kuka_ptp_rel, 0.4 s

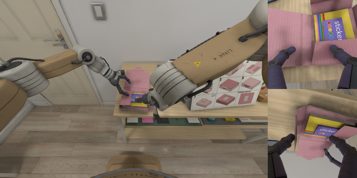R joints 120 -1 -112 122 -71 -22 113, 415 -68 73, 58 9 -81, -15 99 0, 79, tips 0 -49 146, 0 47 146. L joints 90 16 -86 62 -59 19 130, 521 36 53, 7 -63 -78, -98 11 -17, 79, tips 0 48 146, 0 -47 147. Torso joints 398. Base. Head 0 46. Camera 114 0 468, 69 0 -72, 0 -100 0

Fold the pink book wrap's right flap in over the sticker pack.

R: PTP_REL {A1 -3.34, A2 -10.92, A3 -0.76, A4 -7.90, A5 -3.38, A6 -4.73, A7 5.10}
L: PTP_REL {A1 0.00, A2 -0.07, A3 -0.05, A4 -0.16, A5 0.01, A6 0.07, A7 -0.06}
L: GRIP(79.2)
